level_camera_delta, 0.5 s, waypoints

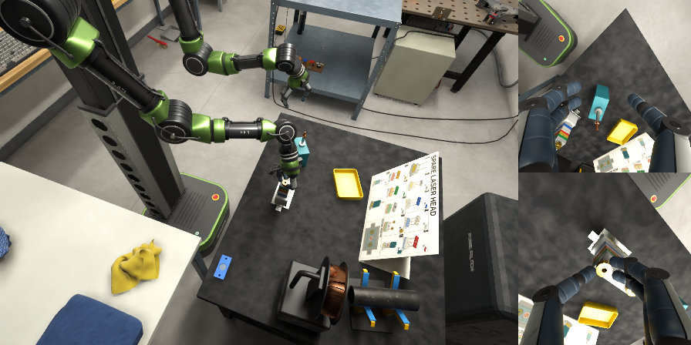R 134 887 556, -1 100 4, -44 -4 90, 20, tips 0 -21 143, 12 15 145, -12 17 146. L 184 801 916, 0 100 0, 92 0 39, 66, tips 0 42 145, 12 -41 147, -12 -41 147. Base. Camera 1054, 3 83 56, 100 -4 0

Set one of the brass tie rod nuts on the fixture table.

R500499500503651496498t500501500i500500500m500499500 L500500500500500500501t500500500i500499500m500499500 B500500500
